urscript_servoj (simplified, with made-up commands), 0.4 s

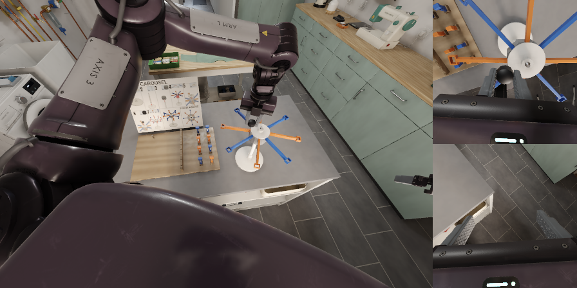R joints 27 119 -32 129 -51 -9 123, 431 -467 1223, 51 -23 -83, -12 -97 20, 110. L joints 113 10 -115 81 -74 25 164, 526 33 1177, -1 0 -100, 8 -100 -1, 28. Torso joints 913. Base. Head 22 57. Camera 121 22 1610, 50 20 -84, 37 -93 0
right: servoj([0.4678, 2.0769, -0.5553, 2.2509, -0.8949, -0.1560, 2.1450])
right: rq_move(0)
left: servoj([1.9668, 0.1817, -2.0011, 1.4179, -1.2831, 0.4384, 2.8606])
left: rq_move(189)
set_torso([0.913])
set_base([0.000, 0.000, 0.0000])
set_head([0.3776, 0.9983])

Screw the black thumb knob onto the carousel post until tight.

right: servoj([0.4685, 2.0776, -0.5497, 2.2551, -0.8998, -0.1554, 2.1497])
left: servoj([1.9352, 0.0175, -2.0091, 1.2235, -1.2905, 0.4903, 2.8673])
left: rq_move(212)
set_base([0.000, 0.000, 0.0003])
set_head([0.3805, 0.9987])
